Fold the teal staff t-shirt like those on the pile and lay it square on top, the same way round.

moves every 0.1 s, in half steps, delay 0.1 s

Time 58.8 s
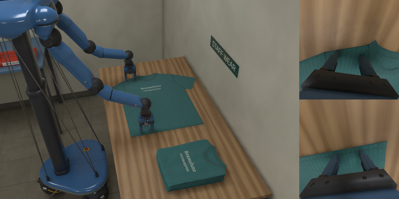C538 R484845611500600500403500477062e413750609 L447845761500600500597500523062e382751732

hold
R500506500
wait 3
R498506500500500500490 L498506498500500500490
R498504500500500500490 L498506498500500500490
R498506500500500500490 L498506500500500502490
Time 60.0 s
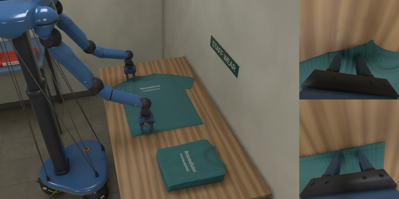C538 R484845611500600500403500477052e413749609 L447845761501600500597499523035e381751731

L498508500500500502490
L498506500500500500490
R498506502500500502490 L496508500500500500490
R498506502500500502490 L496508498500500502490
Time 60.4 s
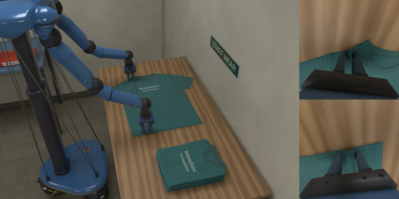C538 R484845611500600500403500477036e413750609 L447845761501600500597499523017e382751731

R498506500500500500490 L496508498500500502492
R498506500500500500490 L498508500500500502493
R498506500500500500490
hold
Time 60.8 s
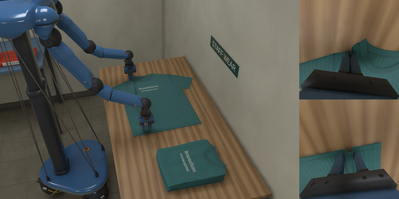C538 R484845611500600500403500477033e413750609 L447845761500600500597500523007e382751732

hold
R498506500500500502490
R498506500500500502490
R498506500500500500493
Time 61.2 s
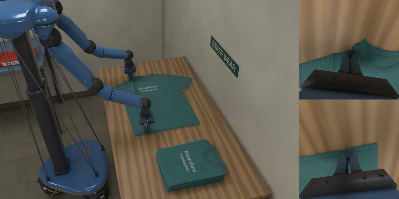C538 R484845611500600500403500477014e413750609 L447845761500600500597500523007e382751732

R498506500500500500493
hold
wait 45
R498500500 L496504500
R498492500 L496496500
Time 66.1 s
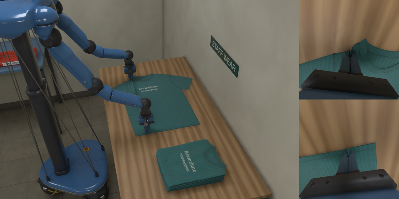C538 R484845611501600500403501477006e413750609 L447845761500600500597500523007e382751732

R500482500 L498486500
R502472500 L500474500500500498500
R500464498 L502464502
R500460498500500498500 L502458502502500498500
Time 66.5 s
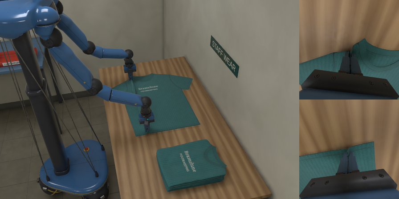C538 R484841611500600500403500477006e410751609 L447842761501600500597499523007e379753730

R504454500500500496500 L504452502502502496500
R506450500500500496500 L506450502
R506450500500500496500 L506450502500500496500
R506450500502500496500 L508450502500500494500
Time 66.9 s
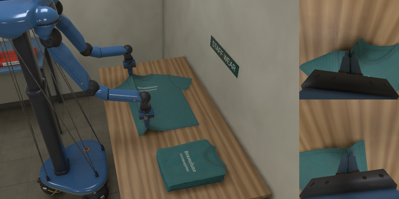C538 R485831611503600500403503477006e406754609 L448832762503600501597497523007e376755729

R508450500502500494500 L508452502502500494500
R510450500500500494500 L510450504502500494500
R510450502500500494500 L510448504502500494500
R510450502502500494500 L510450504502500494500
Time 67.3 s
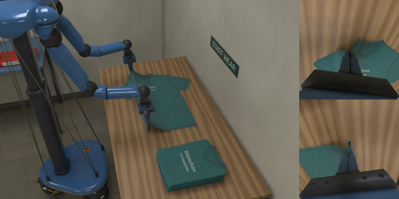C538 R487820611507600501403507477006e403755609 L450820762508600502597492523007e373756728

R512452503502500494500 L512452503500500494500
R512452503502500494500 L512452503500500494500
R514450503502500492500 L514450505502500494500
R514450503500500492500 L514450505502500494500
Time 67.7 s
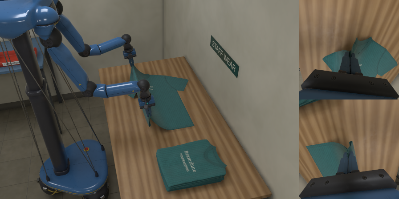C538 R489809612512599503403512477006e403755609 L453809763512599503597487523007e373756728

R514452503500500494500 L516450503502500492500
R516452503502500494500 L516452503500500492500
R518452503502500494500 L518454505500500494500
R518454505502500494500 L520454507502500494500
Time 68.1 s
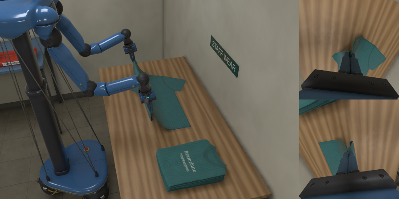C538 R493798613517598504404518477006e404754609 L456798764518598504596482522007e374755728

R518456505502500494500 L520456505502500494500
R518460503500500494500 L518460505502500494500
R514466503500500494500 L514466503500500494500
R512472503 L512472503500500496500
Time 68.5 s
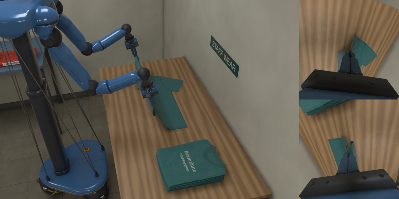C538 R497788614522598505405522477006e407753609 L460789765522597506595477522007e377754730

R508480502500500496500 L510480504
R506488502 L506486502502500498500
R504494500 L502494500
hold
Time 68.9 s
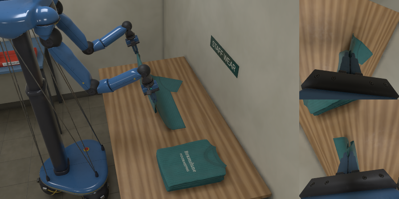C538 R499784614524597506406525477006e409752609 L463784765524597506594475522007e379752730

hold
hold
hold
hold
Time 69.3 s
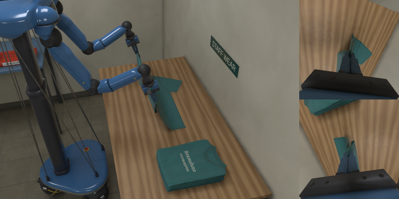C538 R499783614524597506406525477006e409752609 L463784765525597506594475522007e379753730

R498498498
hold
hold
hold
hold
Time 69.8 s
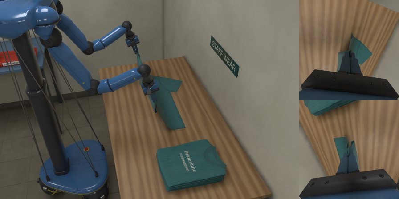C538 R499783614524597506406525477006e409752609 L463784765525597506594475522007e379753730

hold
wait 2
R498502498502500498500 L498502500500500498500
R494508498 L494506500
R492512496500500498500 L490510500500498498500
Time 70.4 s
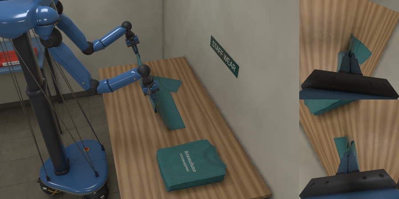C538 R499784614525597506406526478006e409752609 L463784765525597506594474522007e379753730

R490514496500500498500 L490514502
R486518495 L486518499
R484520495500500498500 L482522497
R480524495 L480524497
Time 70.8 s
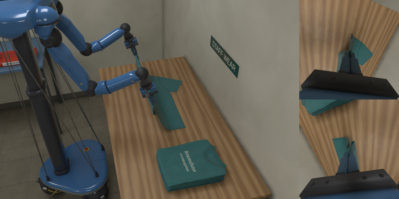C538 R496788613526596507406527478006e405754609 L460788765526596506594473523007e376754729

R476526493 L476524495500500498500
R472526493 L470524495
R468524492 L466524492
R466524490 L466522492
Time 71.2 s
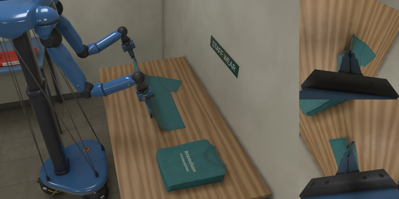C538 R490794612526596507406527478006e397757608 L453795764527596506593473523007e368758726

R466524490 L468522492
R466522490500500498500 L466524492
R466524490 L466524492
R466524492 L468524492
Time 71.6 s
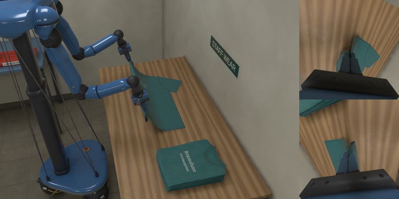C538 R483799610527596507407528478006e391759608 L447799762527596506593473523007e362760724

R466524492 L468524492
R468524492 L468524492500500498500
R470526493 L468526492
R468528490 L468526492
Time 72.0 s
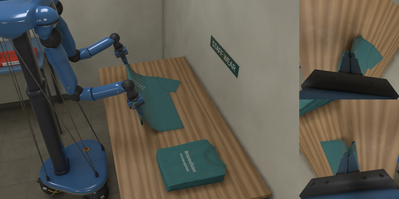C538 R476805609527596507407528477006e382761607 L440805760528596506593472523007e355761720

R468526490500500498500 L470526493
R470526493 L468526492
R470526493 L468526492
R468526492 L470526493
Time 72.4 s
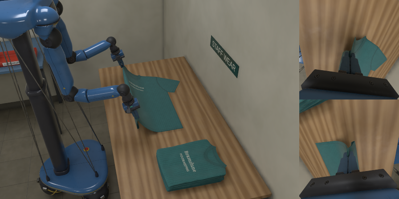C538 R469811607528596507407529477006e375762608 L433811759528596506593472522007e348762717

R470526493500502498500 L470526495502500498500
R470528493 L470526495
R468528492 L470528493
R470526493 L470528493
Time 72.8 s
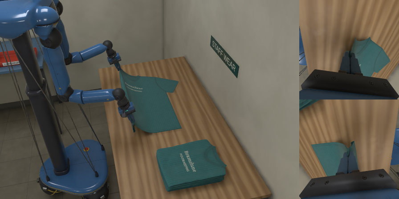C538 R462818605529596507407529478006e365763608 L426818757529596507593471522007e340763712

R470526493 L470528493
R470528493500500498500 L470528493500500498500
R472528493 L472526493
R472528493 L470528493
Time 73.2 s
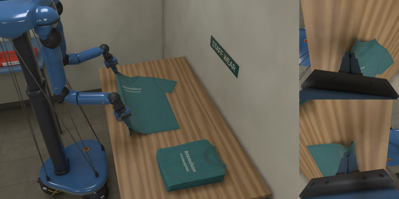C538 R456823604529595507407530478006e360763609 L420824756529595507593470522007e336763710

R472528493500500498500 L470528493
R470530493 L472528495500500498500
R472530493 L472528495
R472528493 L472528493
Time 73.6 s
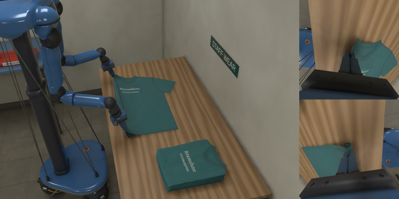C538 R449831602530595507407531478006e353762610 L413831754530595507592469522007e330762705

R472526493 L472528493
R470528493 L472528493
R474526493 L474526495
R476522493 L476522495
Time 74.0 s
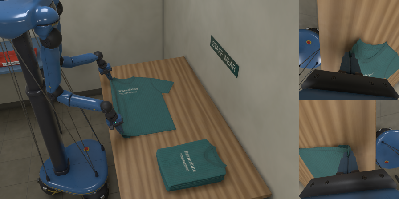C538 R444836601530595507407531478006e350761611 L408836753530595506592469522007e328761703

R478520495 L480520495
R484516497 L482518495
R488514497 L486514497
R490510498 L490508498
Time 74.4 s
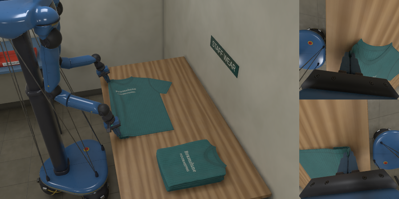C538 R440841600530595507407531478006e348761612 L403841751530595506593469522007e326761701

R492506498 L492506498
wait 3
R500500500
R500500500500500500527 L500500502500500500526
hold
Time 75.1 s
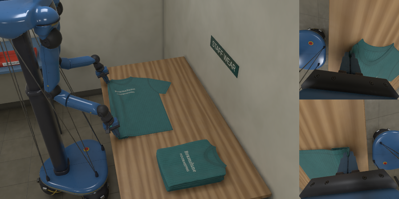C538 R438842600530595507407531478006e347761613 L402842751530595507592469522007e325760700

hold
hold
hold
hold
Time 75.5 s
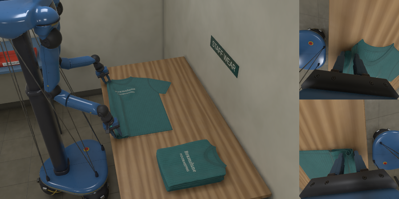C538 R438842599530595507407531478033e347761613 L402842751530595507592469522033e325760700

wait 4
R496500498500500502500 L496498498500500502500
R490500498500500504500 L490498498500500506500
R484496495498500508500 L484496495500500510500
R478492495495500514500 L478492495497500512500
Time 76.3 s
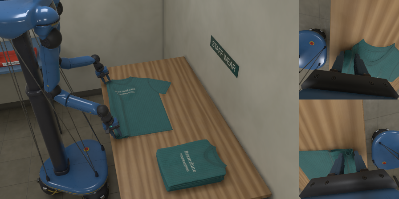C538 R437842599529596507407530478033e347761613 L401842751528596506593471522033e325760700

R476484495495500514500 L476486495497498514500
R480476495497500514500 L480478495497500514500
R484472495497500512500 L486472495497500512500
R492470498498500510500 L492470498498500510500
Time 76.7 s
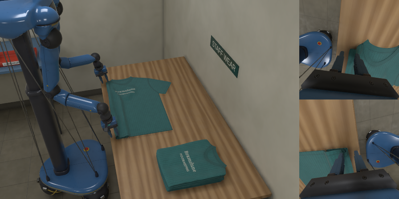C538 R432839598519598504404519478033e346760613 L396839750519598505595481523033e324760700

R498470500498498508500 L498470500498500508500
R504468500500498506500 L504468502498500506500
R508470502500500506500 L508470502498500506500
R512472503 L510470502
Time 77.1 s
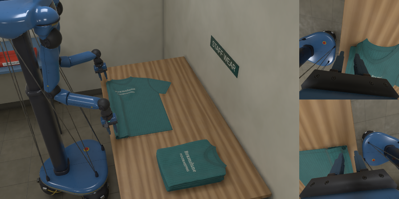C538 R432832598513599503404513477033e347761612 L396832750513599503596487523033e325761701

R512476503500500504500 L512474503500500502500
R510480502 L510482502
R508488500 L508490500
R502496500 L504496500
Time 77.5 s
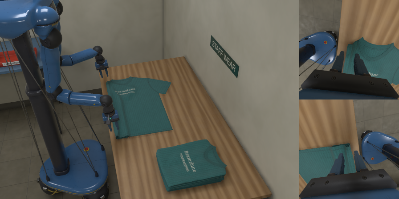C538 R434826598510599503403510477033e350761611 L398826750510599503597489523033e327761703

hold
hold
hold
R512498503500500500530 L510498502500500502529
R526496507 L524496505
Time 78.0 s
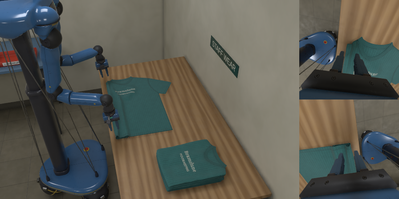C538 R435826599510599503403510477033e351761611 L399826750510599503597489523033e328761704

R540494510498500502500 L540494510498500502500
R551494512 L553494513
R565494517500500502500 L565494515500500502500
R573494520500500504500 L573494516500500504500
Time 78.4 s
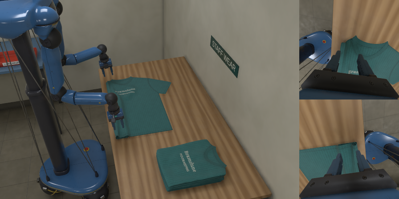C538 R443825600509600502403509477051e358762609 L407825752509600502597491523060e334762708

R575496520 L575496516498500504500
R575498520500500502500 L575498518498500504500
R571498519500500504500 L573500518
R571500519 L571500515500502502500
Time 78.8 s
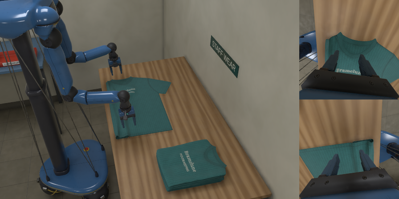C538 R459824605507600502403507477063e375762608 L423824756506600501597494524062e349762717

R569502517498500502500 L569502515500502502500
R567504517498500502500 L571504515500500502500
R569506517500500502500 L571508515498500504500
R567510517500502502500 L569508515
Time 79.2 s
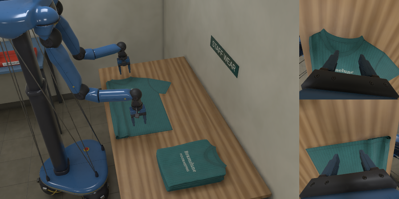C538 R475825609504600501403504477063e393759608 L440825759504600501597496523062e365759725

R565512517500500502500 L567510515500500502500
R563512517500500504500 L565512515500500502500
R557510515 L557512513500500502500
R547510512498500502500 L548512510500500502500
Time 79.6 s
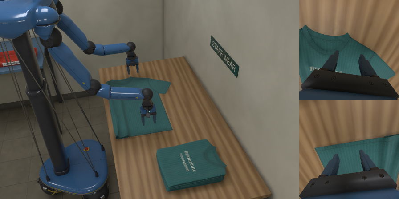C538 R490828613501600500403501477063e411751610 L455828763501600500597499523062e383750731

R532510510 L534510508
R520504505 L522504505
R508502502 L510502502500500500500
L502498500
